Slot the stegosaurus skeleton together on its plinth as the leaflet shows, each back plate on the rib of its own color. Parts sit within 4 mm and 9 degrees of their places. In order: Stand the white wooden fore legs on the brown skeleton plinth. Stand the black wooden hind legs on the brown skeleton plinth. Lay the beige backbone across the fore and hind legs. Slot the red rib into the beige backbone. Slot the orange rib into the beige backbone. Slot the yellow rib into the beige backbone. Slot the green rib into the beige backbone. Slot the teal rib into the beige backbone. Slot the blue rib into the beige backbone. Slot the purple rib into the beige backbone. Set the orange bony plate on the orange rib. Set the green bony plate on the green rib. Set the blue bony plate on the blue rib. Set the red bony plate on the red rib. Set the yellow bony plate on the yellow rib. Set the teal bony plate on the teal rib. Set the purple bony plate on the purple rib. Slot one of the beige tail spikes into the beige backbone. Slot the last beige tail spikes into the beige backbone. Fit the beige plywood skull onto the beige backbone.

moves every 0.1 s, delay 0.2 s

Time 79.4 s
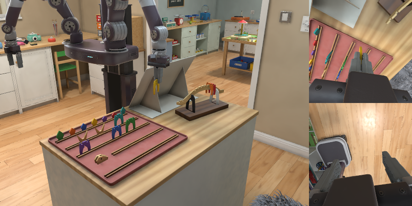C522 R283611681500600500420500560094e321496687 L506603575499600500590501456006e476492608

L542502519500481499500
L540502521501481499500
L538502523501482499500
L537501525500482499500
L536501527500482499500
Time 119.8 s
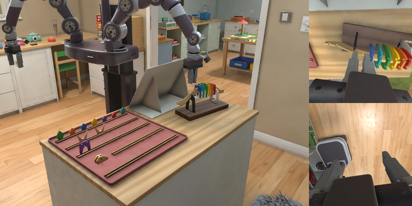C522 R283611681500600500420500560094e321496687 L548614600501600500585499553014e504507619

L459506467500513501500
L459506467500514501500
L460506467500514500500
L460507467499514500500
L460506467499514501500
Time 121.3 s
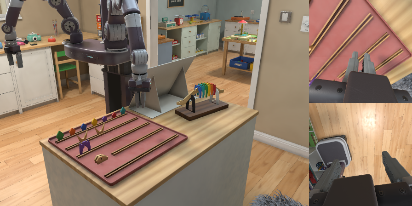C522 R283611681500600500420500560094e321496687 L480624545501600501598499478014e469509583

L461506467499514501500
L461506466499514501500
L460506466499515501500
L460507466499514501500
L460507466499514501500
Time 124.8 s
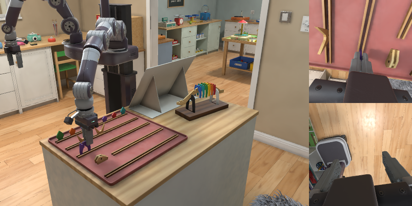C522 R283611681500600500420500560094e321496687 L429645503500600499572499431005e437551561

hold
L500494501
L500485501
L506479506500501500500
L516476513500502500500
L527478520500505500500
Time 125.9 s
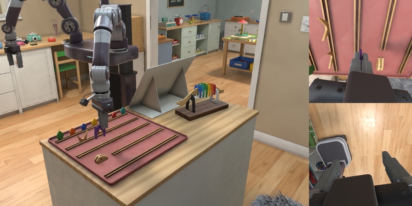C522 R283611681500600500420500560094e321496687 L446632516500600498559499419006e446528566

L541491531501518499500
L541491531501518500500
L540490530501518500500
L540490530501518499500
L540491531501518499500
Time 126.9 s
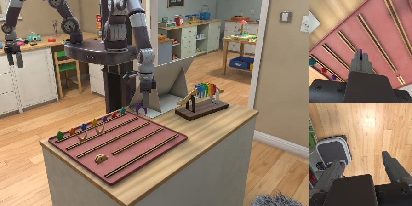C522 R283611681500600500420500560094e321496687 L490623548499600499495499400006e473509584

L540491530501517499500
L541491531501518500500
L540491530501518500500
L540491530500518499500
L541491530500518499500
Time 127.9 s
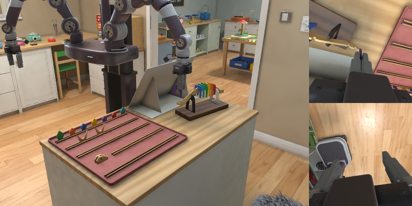C522 R283611681500600500420500560094e321496687 L535613580500600499433499425006e495505606

L537498527501513499500
L532506524500508499500
L523513517500505500500
L512515509
L504511504
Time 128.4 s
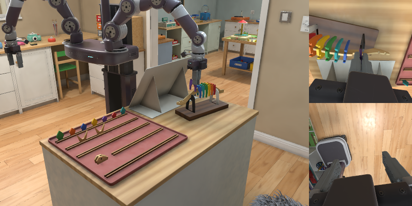C522 R283611681500600500420500560094e321496687 L555613595499600500418499443006e506510615

L501505501
L500501500500500499500
hold
hold
hold
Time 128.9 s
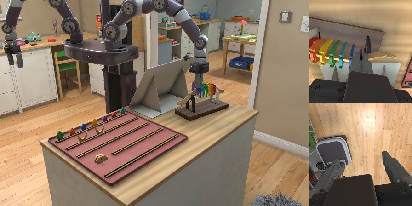C522 R283611681500600500420500560094e321496687 L557617596500600500417500444006e509514616

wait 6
L498499500
hold
hold
hold
L500502500
L500505500
L499505500500499499500
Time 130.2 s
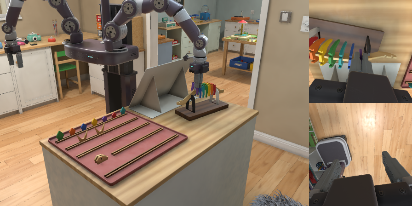C522 R283611681500600500420500560094e321496687 L557617596500600500417500444006e509514615

L499505500
L500506500
L500508501
L499509501
L499508500
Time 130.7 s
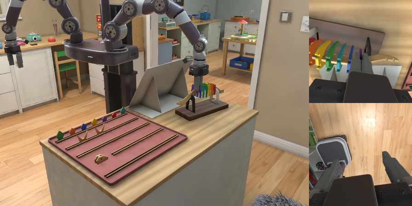C522 R283611681500600500420500560094e321496687 L557621596501600500418501443006e510516615

L500504500
hold
hold
hold
hold
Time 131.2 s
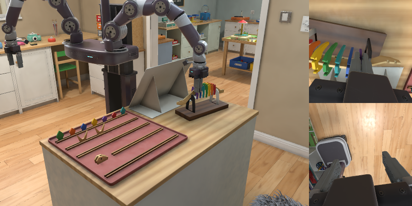C522 R283611681500600500420500560094e321496687 L557624596501600500418501443006e510518615

L499501500500500500510
L499501500500500500508
hold
hold
hold
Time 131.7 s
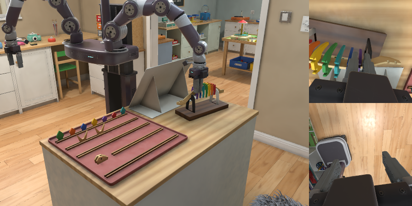C522 R283611681500600500420500560094e321496687 L557624596501600500418501443014e511519615

hold
L500493501
L500483501
L495477497
L487476491500501500500
L477481483499503500500
L466488475499506500500
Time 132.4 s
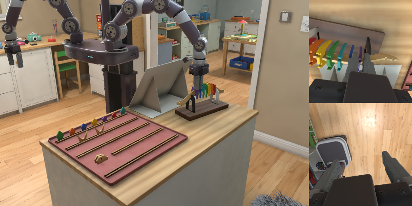C522 R283611681500600500420500560094e321496687 L556618595501600500418501443014e508514615

L459492470499509500500
L457495468499512500500
L456497467498513500500
L456497467498514500500
L456497467498514500500
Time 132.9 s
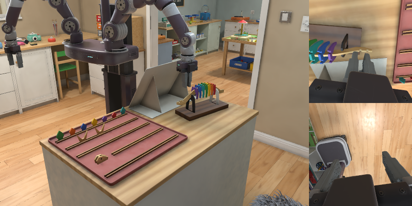C522 R283611681500600500420500560094e321496687 L537612582502600498411501455014e496504609

L455498468498514500500
L455498468497514500500
L455499469497514501500
L452500471498514501500
L452501473497514501500
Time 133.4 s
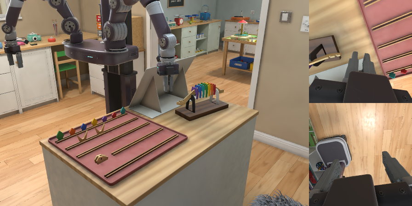C522 R283611681500600500420500560094e321496687 L513611564503600494402502480014e483500600

L451504476497514501500
L450506477497514501500
L449507480498514501500
L448508483498514501500
L447510485497514502500
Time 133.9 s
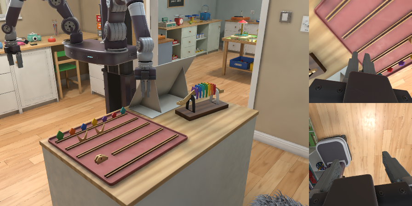C522 R283611681500600500420500560094e321496687 L486613549501599490400501506014e469500592

L448512488497514502500
L448513490497515502500
L448514492497514502500
L447515494498514502500
L447515494498514502500
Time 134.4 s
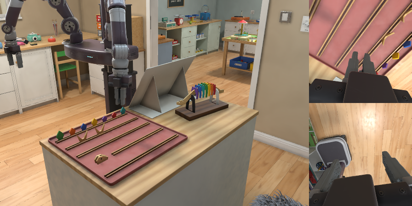C522 R283611681500600500420500560094e321496687 L456619542496599487405501532014e455503586

L447514494498514502500
L447515495498514502500
L448516495498514502500
L449516495498513502500
L453516495498510502500
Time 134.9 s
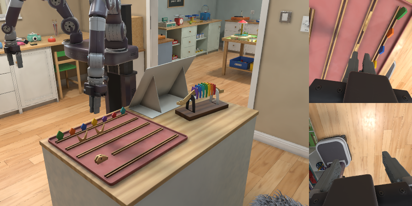C522 R283611681500600500420500560094e321496687 L427628539491599486417500556014e438511581

L458517495499507502500
L469517496499504502500
L481516498
L492511500
L498504500
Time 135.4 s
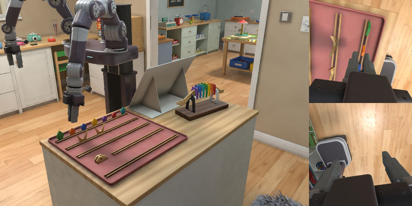C522 R283611681500600500420500560094e321496687 L403637536486598486427500569014e424521578

hold
hold
hold
hold
L501500500
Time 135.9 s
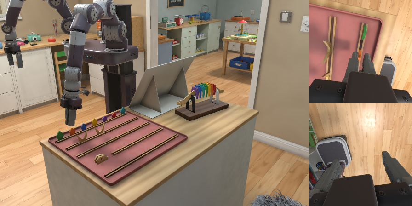C522 R283611681500600500420500560094e321496687 L401640536486598485428500569014e423524577

L502500500
hold
L501499501
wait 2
L500506501500501500500
L500512501
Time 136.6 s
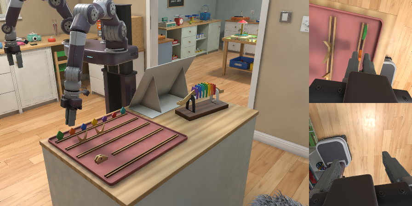C522 R283611681500600500420500560094e321496687 L401640536486598485428500569014e423524577

L500512501
L501511501499500500500
L501511501
L501509500
L501505501
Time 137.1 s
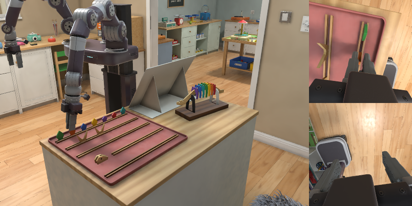C522 R283611681500600500420500560094e321496687 L401647536486598485428500570014e422529576

hold
hold
hold
L501499500500500500486
hold
hold
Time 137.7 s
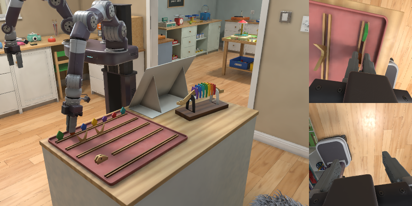C522 R283611681500600500420500560094e321496687 L401649536486598485428500570014e422532576

hold
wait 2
L501490501
L503480502
L513474505502498499500
L526472508503496498500
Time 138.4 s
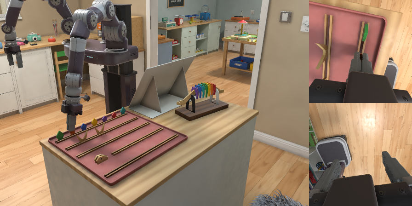C522 R283611681500600500420500560094e321496687 L401646536486598484428501570005e422530576

L536474511504492497500
L542478514505487496500
L542481514504483497500
L539484512502482498500
L536486511501482499500
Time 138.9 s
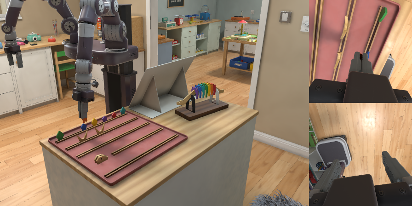C522 R283611681500600500420500560094e321496687 L418632541492599488418500557005e430516579

L535485511501482499500
L535485511501482499500
L535486511501482499500
L536486511500482500500e519487513
L536485511500482500500e519488514
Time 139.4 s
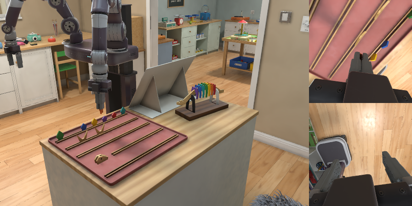C522 R283611681500600500420500560094e321496687 L437624547497599488404500527005e441506583

L535485511500481499500e518488514
L535485510500481499500
L535486510500482499500
L535486511499482499500
L535486511499482499500
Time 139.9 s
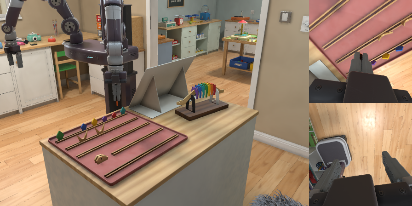C522 R283611681500600500420500560094e321496687 L456616552501599487400500492005e452499591

L536486512499482499500
L536487513498482499500
L536488512498482499500
L536489513499482498500
L536489513499482498500
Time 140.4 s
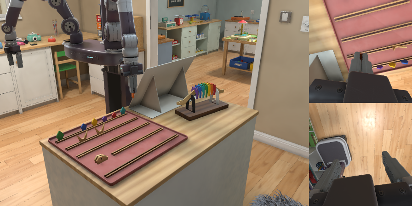C522 R283611681500600500420500560094e321496687 L475609558506599485409499459005e460493599

L536490514498482498500
L537491515498482498500
L537493516499481498500
L536493516500481498500
L536494517500482499500
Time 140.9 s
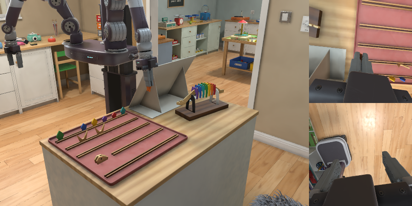C522 R283611681500600500420500560094e321496687 L495604566513598485428499431005e467490606

L536495518500482499500
L535496518501482499500
L535497519501482499500
L535498519500482499500
L534499519500481500500
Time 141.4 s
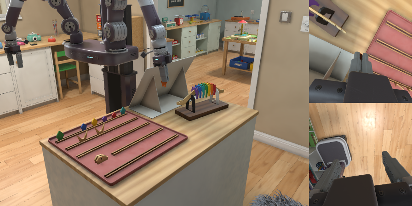C522 R283611681500600500420500560094e321496687 L514602575518598490455500411005e474490611

L534500520501481500500
L534500521501482499500
L534501520500482499500
L534501520500482499500
L534501521501482499500
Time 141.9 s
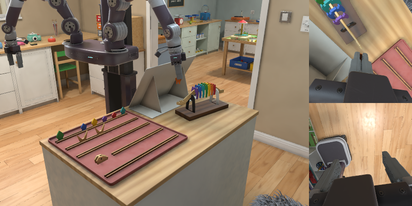C522 R283611681500600500420500560094e321496687 L533602586520598497489500401005e483493614

L533501521501482499500
L533501520500482499500
L533501520500482499500
L533501521500482499500
L534501521500482499500
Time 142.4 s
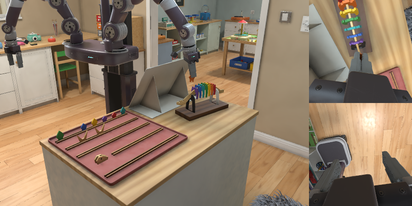C522 R283611681500600500420500560094e321496687 L552602597520598504523500403005e494499616

L537502523501482500500
L540503524501484500500
L538505523500489499500
L533508520500492498500
L522511514
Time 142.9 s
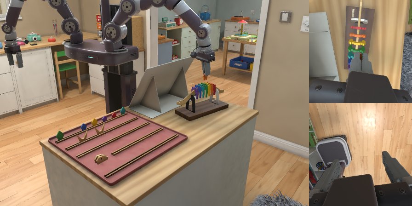C522 R283611681500600500420500560094e321496687 L572604609516598511552501414005e506508620

L511512507
L505507502
hold
hold
hold
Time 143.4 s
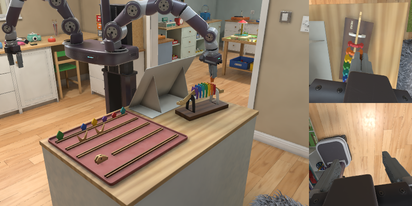C522 R283611681500600500420500560094e321496687 L581609613517598512556500417005e513517622

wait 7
L498499500
hold
hold
hold
L499501501500499500500
L498503502
L499504501
